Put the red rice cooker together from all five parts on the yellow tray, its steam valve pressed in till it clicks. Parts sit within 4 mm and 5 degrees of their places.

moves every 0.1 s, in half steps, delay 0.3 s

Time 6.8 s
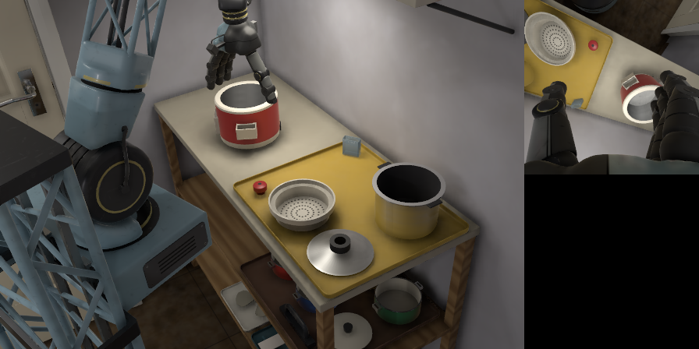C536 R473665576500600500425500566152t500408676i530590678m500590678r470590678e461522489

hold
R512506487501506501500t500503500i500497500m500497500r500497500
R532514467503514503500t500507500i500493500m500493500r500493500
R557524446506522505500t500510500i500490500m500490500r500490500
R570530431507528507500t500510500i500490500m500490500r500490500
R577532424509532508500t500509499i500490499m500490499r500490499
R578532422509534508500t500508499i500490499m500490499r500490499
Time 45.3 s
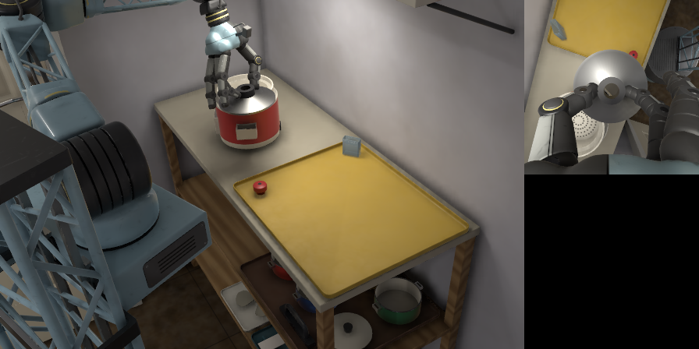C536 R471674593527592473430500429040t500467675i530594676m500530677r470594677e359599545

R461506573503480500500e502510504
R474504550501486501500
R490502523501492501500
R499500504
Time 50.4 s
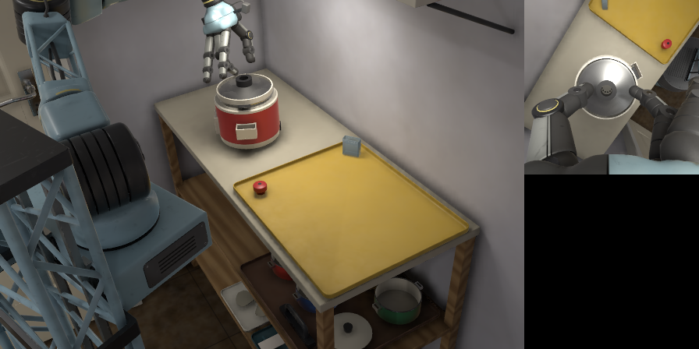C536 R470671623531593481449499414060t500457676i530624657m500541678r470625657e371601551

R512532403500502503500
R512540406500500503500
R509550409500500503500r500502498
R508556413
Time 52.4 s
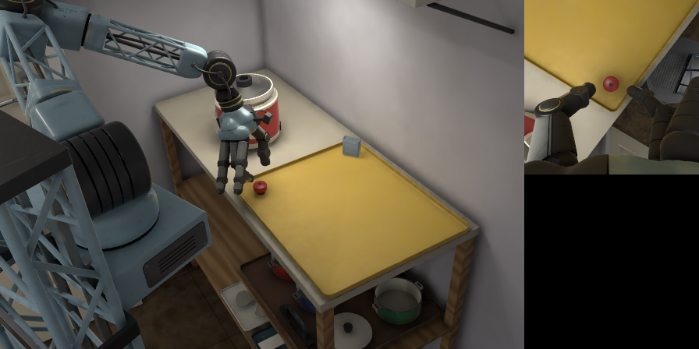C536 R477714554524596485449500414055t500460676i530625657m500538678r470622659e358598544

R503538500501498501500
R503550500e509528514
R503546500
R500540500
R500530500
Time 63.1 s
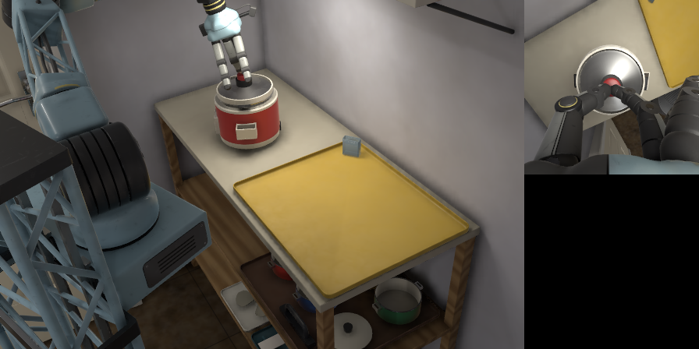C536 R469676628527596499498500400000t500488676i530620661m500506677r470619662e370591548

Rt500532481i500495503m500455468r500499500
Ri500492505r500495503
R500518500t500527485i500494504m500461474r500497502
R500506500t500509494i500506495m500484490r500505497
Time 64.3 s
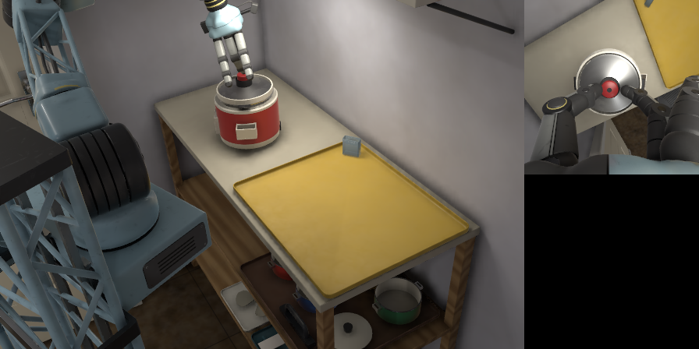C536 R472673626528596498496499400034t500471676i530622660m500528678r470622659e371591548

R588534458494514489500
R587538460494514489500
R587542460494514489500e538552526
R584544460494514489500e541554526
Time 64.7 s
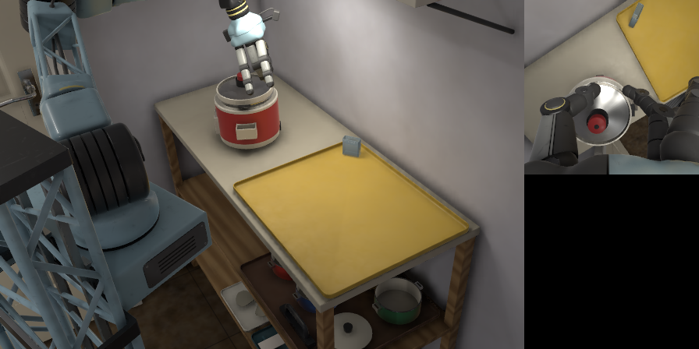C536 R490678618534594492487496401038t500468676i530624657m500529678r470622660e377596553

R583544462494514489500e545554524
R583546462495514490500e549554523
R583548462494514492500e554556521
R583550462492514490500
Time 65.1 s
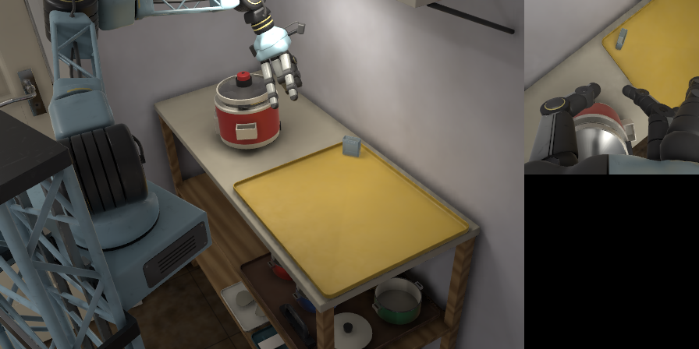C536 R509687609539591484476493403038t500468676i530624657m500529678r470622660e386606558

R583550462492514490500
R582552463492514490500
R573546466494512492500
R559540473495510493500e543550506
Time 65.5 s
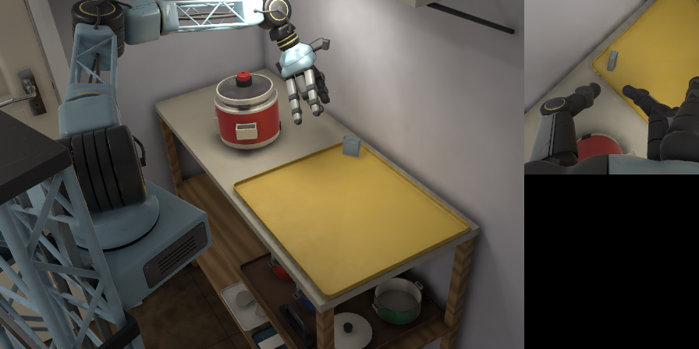C536 R527697601543587475465490407038t500468676i530624657m500529678r470622660e398618563

R539524481498506496500
R516512491500502497500
R504502498
hold
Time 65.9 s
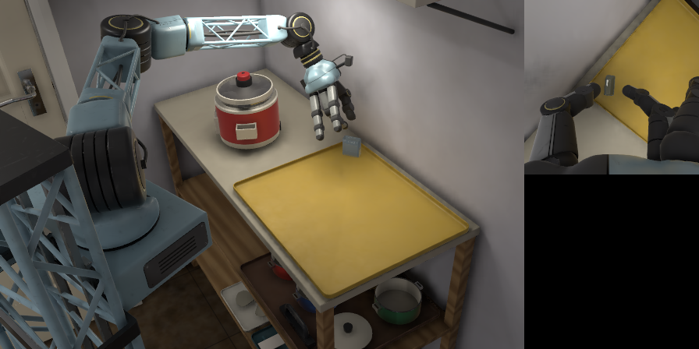C536 R542706594545583466456488411038t500468676i530624657m500529678r470622660e410629565

hold
hold
hold
hold
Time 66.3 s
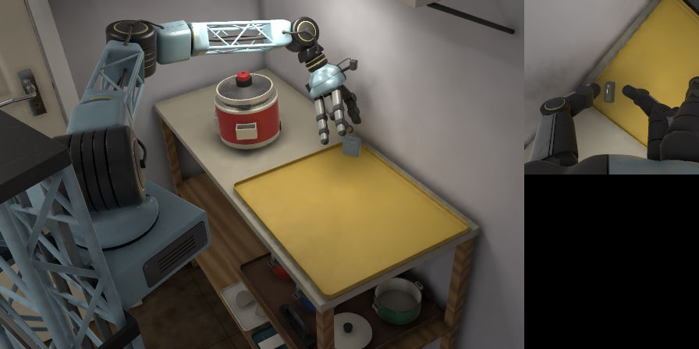C536 R544708593545582466455488412038t500468676i530624657m500529678r470622660e412631566

R499518499500508500500
R496538496500516500500
R497550497500514500500
R497550497500508500500
R499542499
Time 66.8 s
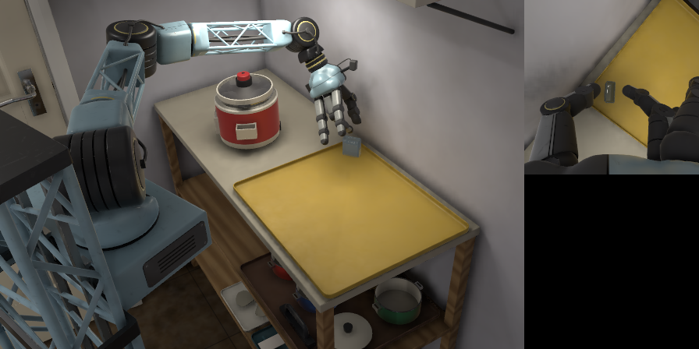C536 R544709593545582465453488412038t500468676i530624657m500529678r470622660e412632566

R500532500e506526500
R501516499e499518499
Re500506500
R500498500
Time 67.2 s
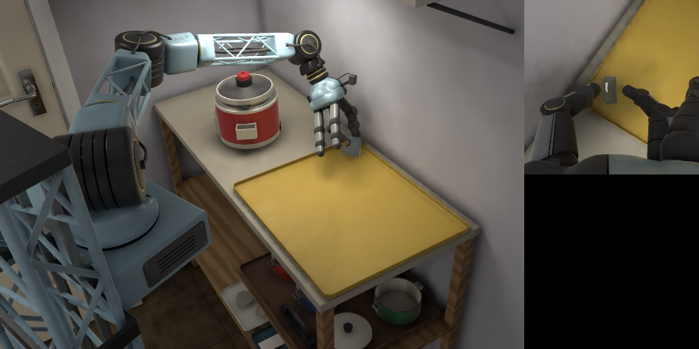C536 R544719592542582462447488416038t500468676i530624657m500529678r470622660e415638566

hold
Rt500502500m500499500r500503497
Rt500505500m500495500
Rt500508500m500492500
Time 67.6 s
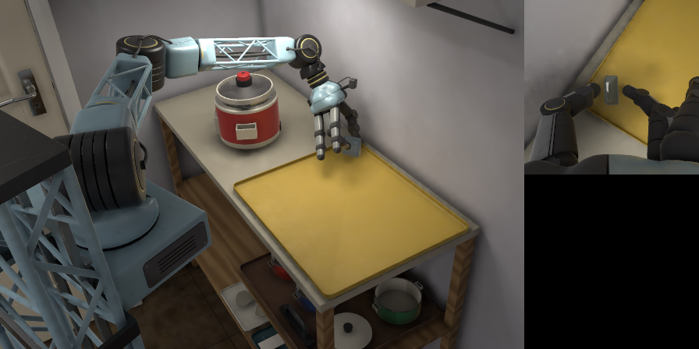C536 R544721592542582462447488416038t500468676i530624657m500529678r470622660e415640565

Rt500511500m500489500
Rt500501500m500498500
Rt500505499i500497503m500492498r500502498
Rt500502499i500500501m500496499r500503497
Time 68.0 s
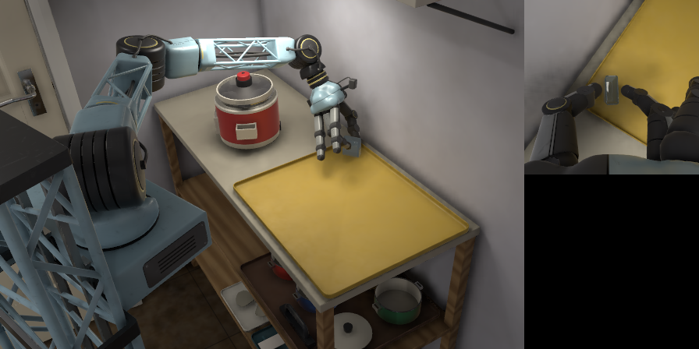C536 R544721592542582462447488416030t500472676i530624657m500526678r470621660e415640565

Rt500507498i500496504m500490497r500501499
Rt500511497i500494505m500485495r500498502
Rt500512496i500491508m500484494r500494504
Ri500492506m500484494r500493505
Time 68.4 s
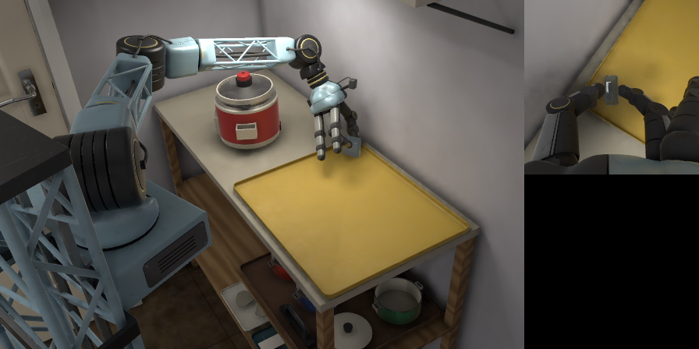C536 R544722592542582462447488416019t500477676i530624658m500519677r470620661e415640565

Ri500492506r500493505
Rt500511496i500494504r500492505
Ri500498501r500492505
Rr500492505
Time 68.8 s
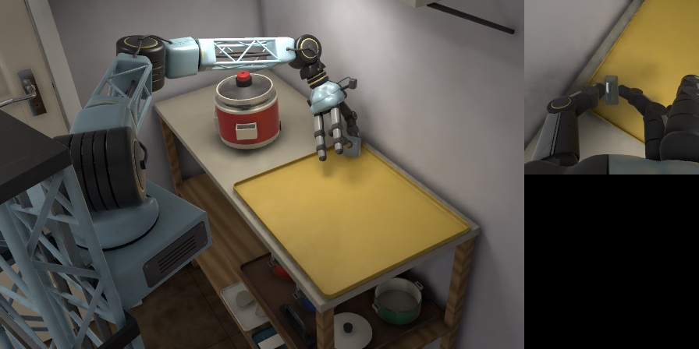C536 R544722592542582462447488416017t500478675i530615665m500518677r470614666e415640565

R500496500i500502498r500492504
R498480496
R492462485
R475462459500498500500r500495502
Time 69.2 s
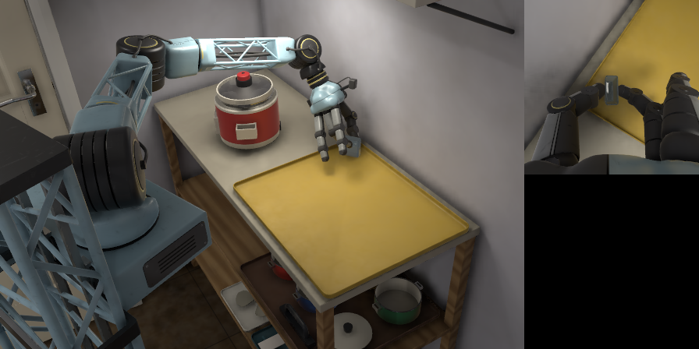C536 R544722592542582462447488416017t500478675i530604673m500518677r470605671e415640565

R457476432499494499500
R446488417499492499500e410478489
R444494412500494500500e413478486
R444500412500494500500e423480484
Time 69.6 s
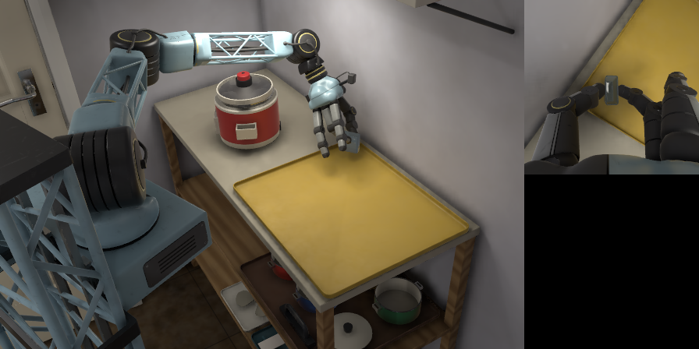C536 R542716588542582462447488416017t500478675i530602674m500518677r470598675e410635565

R447506415497494500500
R458520433497496500500
R472532456
R487532478
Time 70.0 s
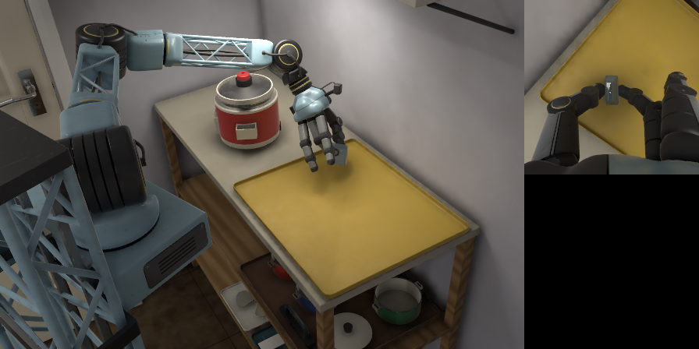C536 R530714570545583465452489413017t500478675i530602674m500518677r470595676e392629562

R495524493
R500512500500500500500
hold
hold
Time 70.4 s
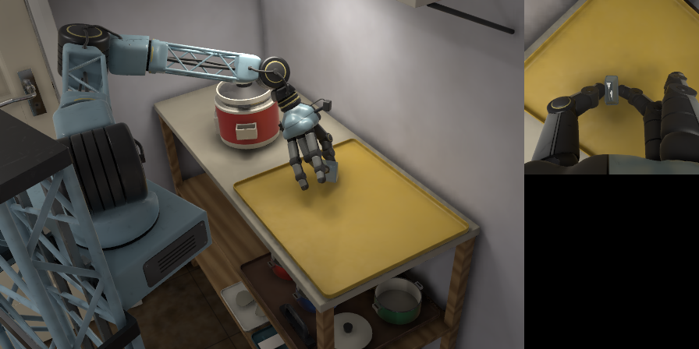C536 R524720560546582466454489412017t500478675i530602674m500518677r470595676e384629560

Rt500508497i500505497m500488496
Rt500503499i500502499m500496499
Rt500499500i500501500m500501500
hold
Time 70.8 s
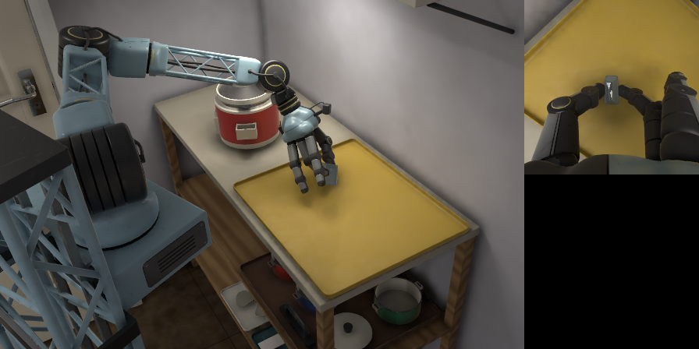C536 R524721560546582466454489412017t500478675i530602674m500518677r470595676e385630560

Rt500499500
Rt500499500i500498501m500500499
Rt500497500i500503498m500503500r500505497
Rt500492500i500510493m500508500r500513493
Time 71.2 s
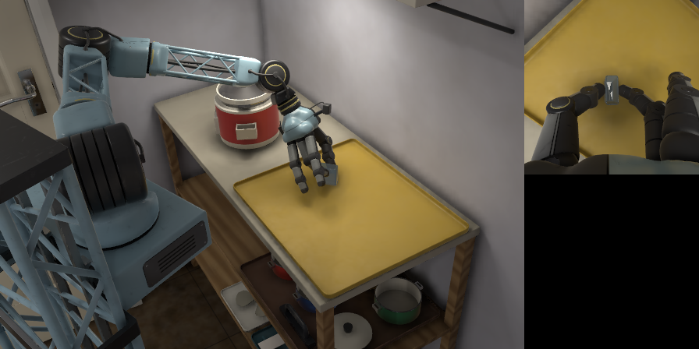C536 R524721560546582466454489412020t500477676i530602674m500520678r470595676e385630560

Rt500489500i500514490m500511500r500517491
Rt500488500i500516488m500512500r500516491
Rt500488500i500513490m500512500r500514490
Rt500488500i500509493m500512500r500512491
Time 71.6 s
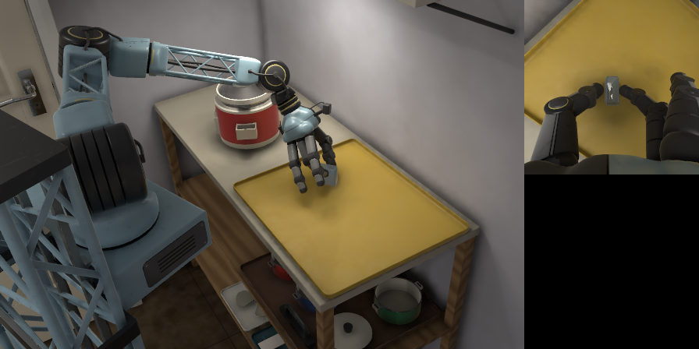C536 R524721560546582466454489412029t500472676i530607670m500525678r470603672e385630560

Rt500491500i500505496m500510500r500509493
Rt500494500i500503497
Rr500502498
hold
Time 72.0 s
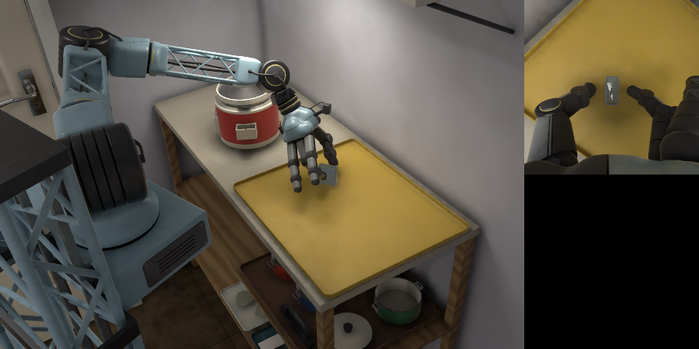C536 R524721560546582466454489412057t500459676i530622659m500539678r470622660e385630560

hold
R500498500
R500496500
R500494500
R501488499
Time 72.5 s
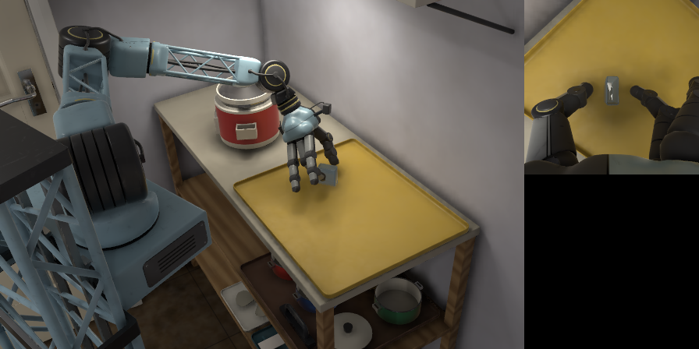C536 R524721560546582466454489412065t500455676i530624657m500544678r470625657e385630560

R501472499500496500500
R500456500500492503500
R499454499502482504500e487450494
R500462497500472506500e491436492
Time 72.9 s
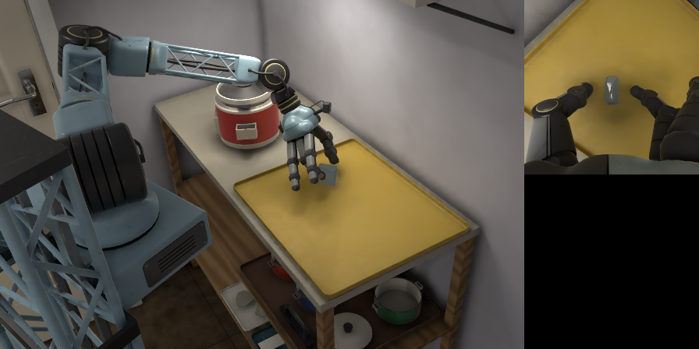C536 R524720560546582466454489412065t500455676i530624657m500544678r470625657e384629560

R500474497500466506500e495426490
R500482497502464507500e507416490
R501488496502464507500e515416489
R500490497500464508500
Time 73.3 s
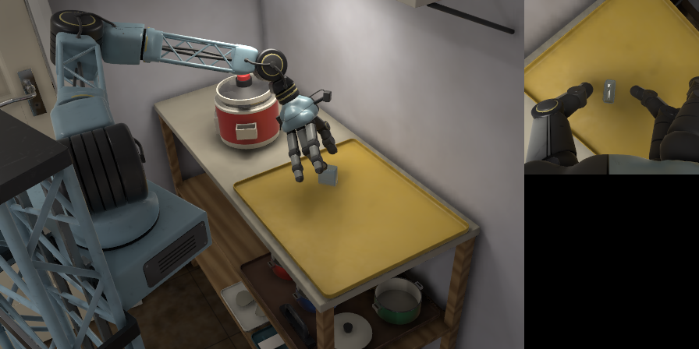C536 R524711560547584472466488407065t500455676i530624657m500544678r470625657e383618559

R501494499500466508500
R501498499500466508500
R501498496499464507500
R501498496499464507500e558416480
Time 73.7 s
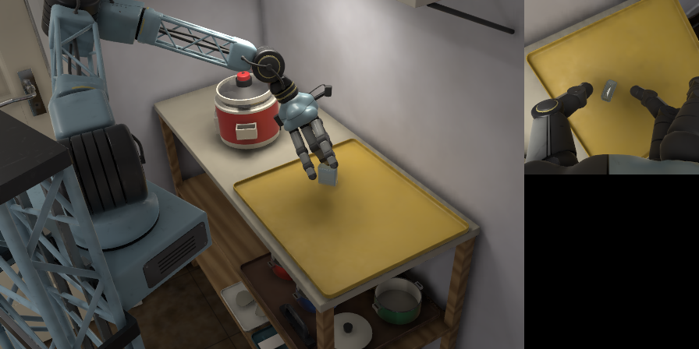C536 R524708560548586486493487401065t500455676i530624657m500544678r470625657e386600557

R501498496498464509500
R501498499498464509500
R501498499496464507500
R503498497497466506500
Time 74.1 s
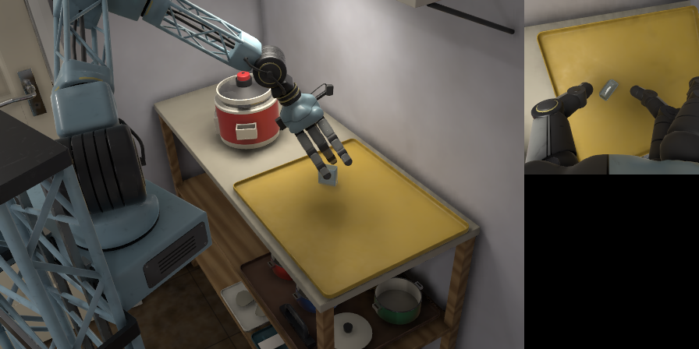C536 R524708559546589498520487403065t500455676i530624657m500544678r470625657e398581553

R500498497496466507500e551458479
R500498497496464507500
R501498499496464507500e538478488
R503498497495464506500
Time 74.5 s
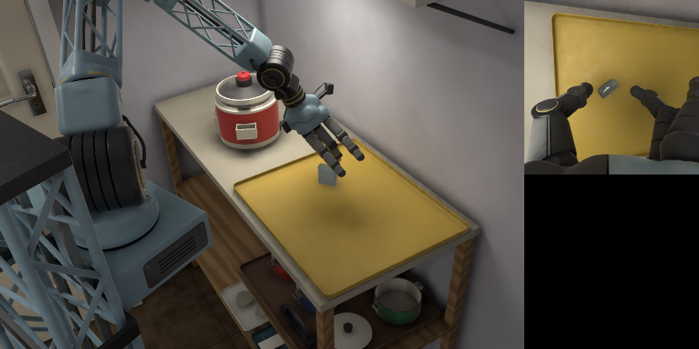C536 R524708559541591507545487412065t500455676i530624657m500544678r470625657e411567548

R501500499495464506500
R501500499495464506500
R504500498495464506500
R501500499493466505500e524496497
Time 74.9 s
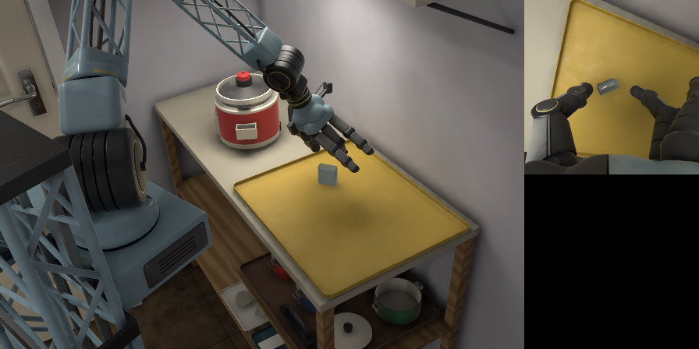C536 R524708559534593514568486428065t500455676i530624657m500544678r470625657e419562545

R501500499495472503500
R501498499496478502500
R501500499497486503500
hold
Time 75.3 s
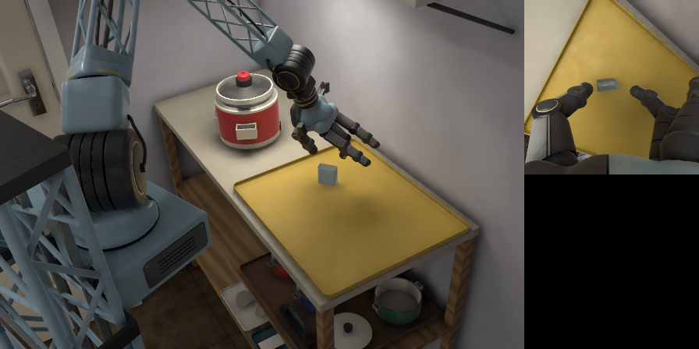C536 R524708559526595518585486449065t500455676i530624657m500544678r470625657e425560544

hold
hold
hold
R499518499500504500500e499516510
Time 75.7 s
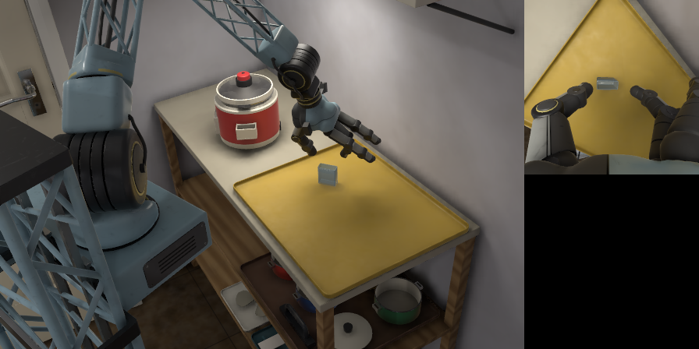C536 R524708559523596518590487459065t500455676i530624657m500544678r470625657e428559544

R496538499500506500500e502528518
R494550500e507536522
R497550500500502500500
R500542497
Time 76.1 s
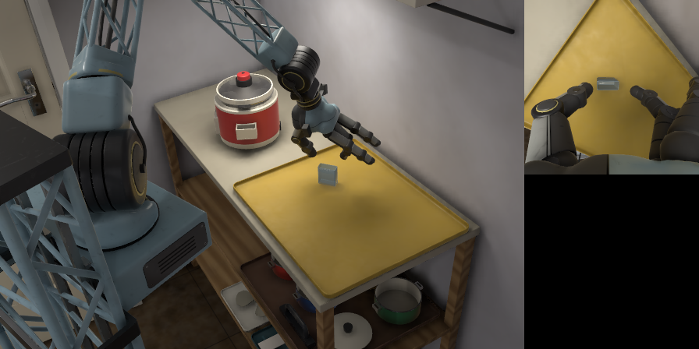C536 R524710559523596518589487457065t500455676i530624657m500544678r470625657e428560544

R501530499
R500516500
hold
R500500500
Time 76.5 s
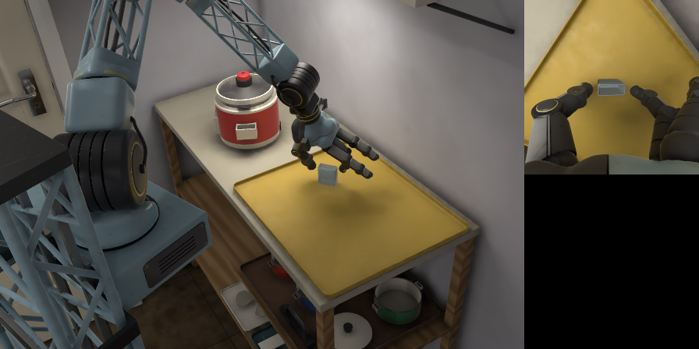C536 R524720559523596517589487456065t500455676i530624657m500544678r470625657e430568549

hold
Rt500502500m500499500
Rt500505500m500495500
Rt500509500m500492500
Rt500511500m500489500
Rt500511500m500489500
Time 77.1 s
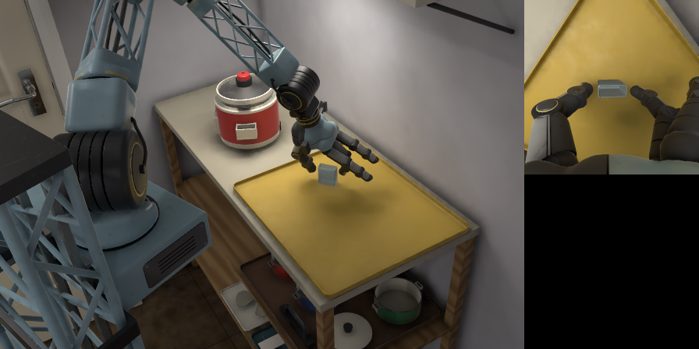C536 R523721559523596517589487456065t500455676i530624657m500543678r470625657e431569550

Rt500503499i500499501m500495499r500499501
Rt500506498i500496504m500490497r500494505
Rt500510497i500493506m500483495r500493506
Rt500511497i500492506r500493506
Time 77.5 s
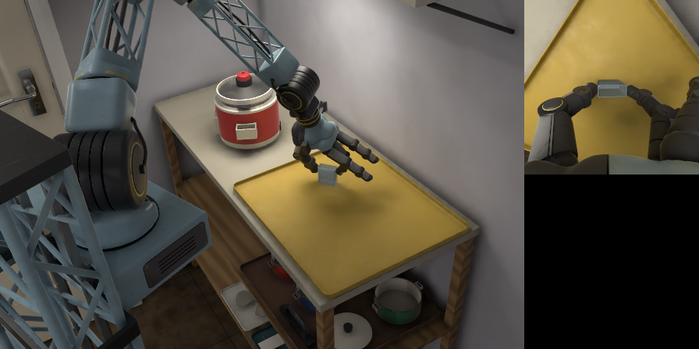C536 R523721559523596517589487456047t500464676i530624657m500535678r470625657e431569550

Rt500512497i500492506m500483496r500492506
Ri500492506r500492506
Rt500512497i500492505r500492506
Ri500492505r500492505
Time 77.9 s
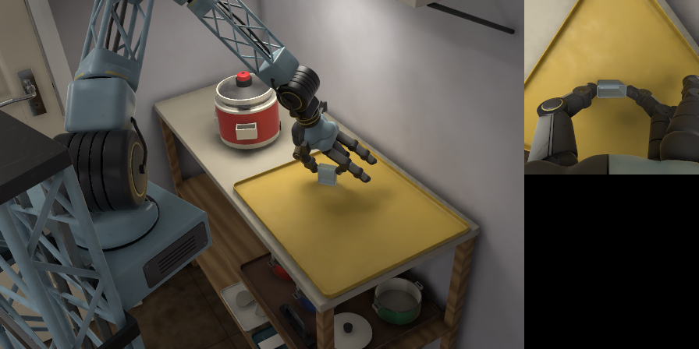C536 R523721559523596517589487456045t500464676i530617663m500533677r470618663e431569550

R500496500i500492505r500492505
R496476502i500492505r500494504
R489452506500498500500i500492505r500493504e478464480
R466434520500492500500i500491504r500495502e456450471
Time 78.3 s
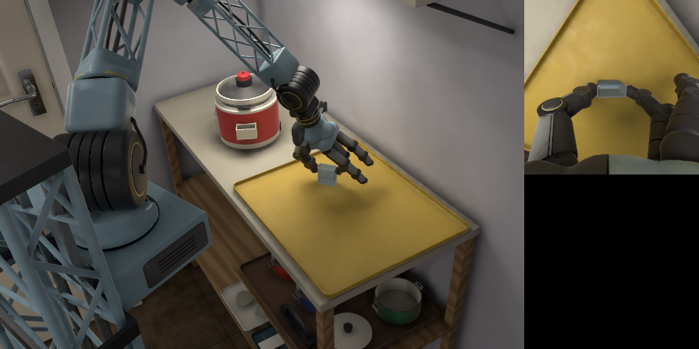C536 R523721559523596517589487456045t500465676i530608669m500533677r470608670e431569550

R442430534500486500500r500498501e439442464
R425438545500484500500i500495502r500498501e429446463
R416448551500482500500r500496502e429456466
R412458556500480500500r500497501e430464467
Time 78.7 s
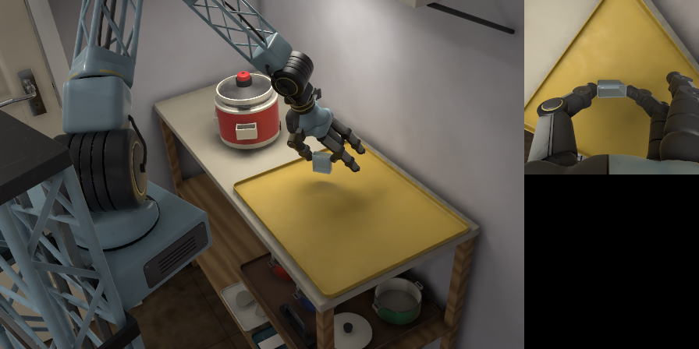C536 R518711562522596519590487459045t500465675i530597675m500533677r470600674e426562546

R411464554500478500500e433472470
R410470556500478500500r500498501
R408476557500480500500
R407482559500480500500e441490476
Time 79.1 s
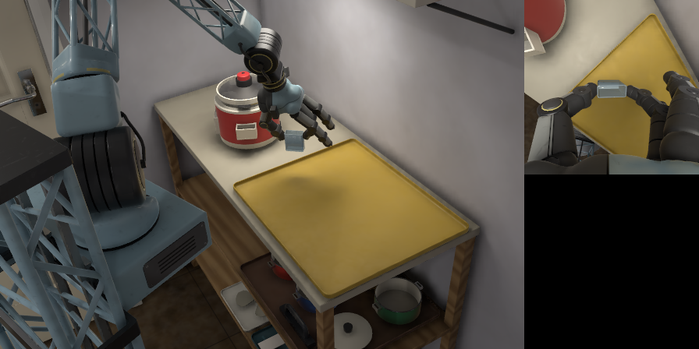C536 R500700573520596522595486472045t500465675i530594676m500533677r470597675e411552538

R407486556499480501500e442496480
R419492548499482501500e454498485
R440496537501486501500e468500490
R469498520501492501500e486500495
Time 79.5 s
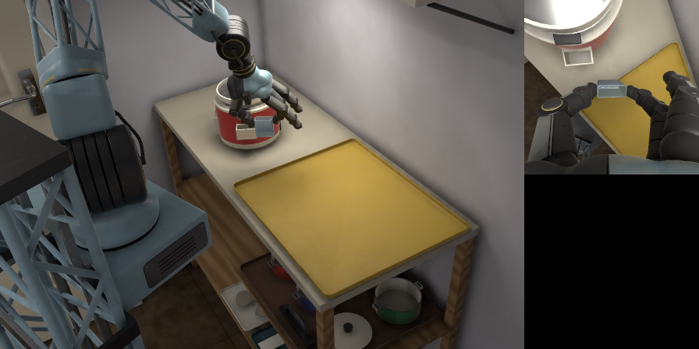C536 R481695585517596524598486487045t500465675i530594676m500533677r470596676e397548532

R488498508
R499500501
hold
hold
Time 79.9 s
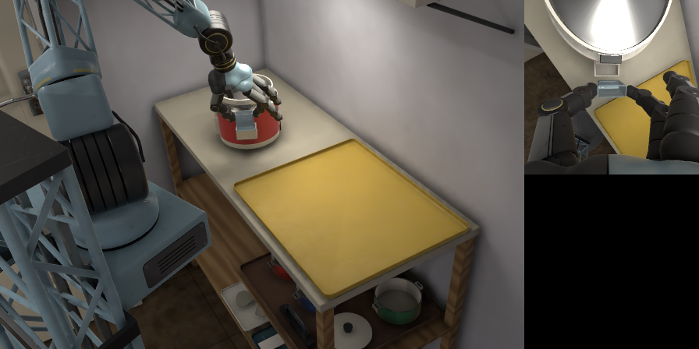C536 R470694591514596525599486495045t500465675i530594676m500533677r470595676e389548530

hold
hold
R499500516500498497500
R499502531503496494500
R498502538503496494500
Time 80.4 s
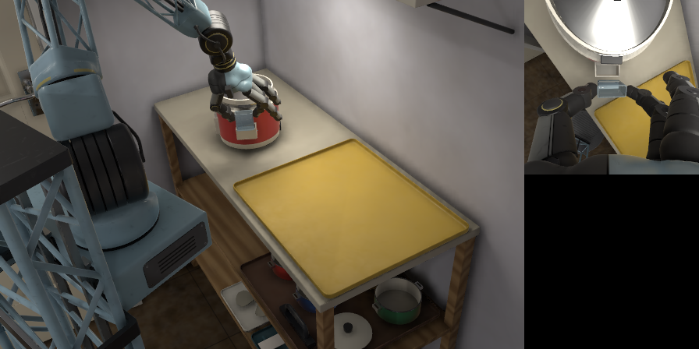C536 R470694592514596526599487495045t500465675i530594676m500533677r470595676e390548530

R499504534503496494500
R501508523
R502516507
R501518499
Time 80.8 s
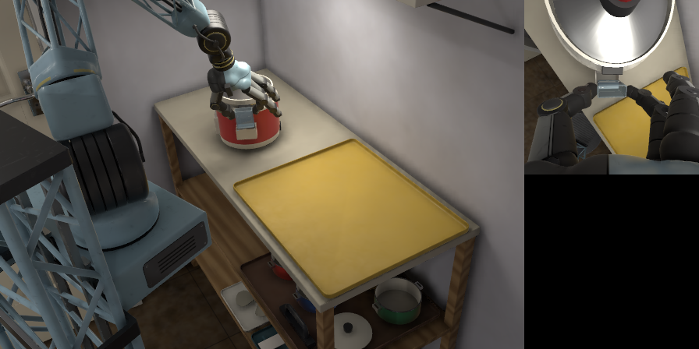C536 R469695597516595527599484497045t500465675i530594676m500533677r470595676e388550531

R501516499
R500512500
R499512501
hold
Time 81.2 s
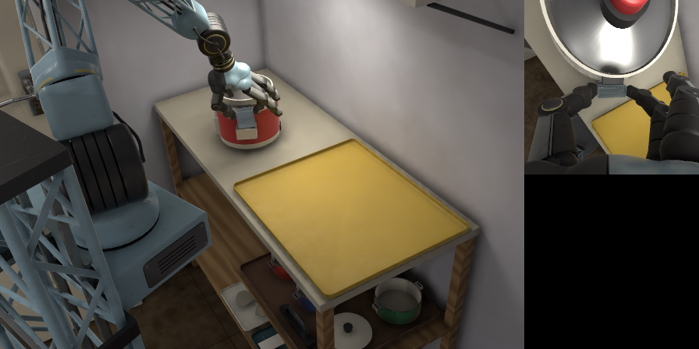C536 R470697600518595528598482498045t500465675i530594676m500533677r470595676e389552533

hold
hold
R501500501e490508502
R500492500e487504499
R499492501e491500498
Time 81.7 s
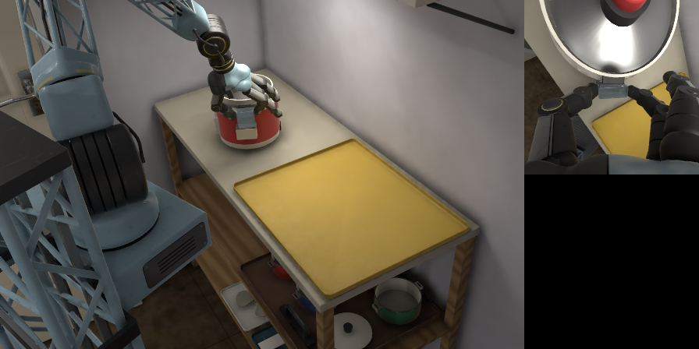C536 R470698599518594528598482498045t500467675i530594676m500534677r470595676e389552533

Re497498497
hold
R500498500
hold
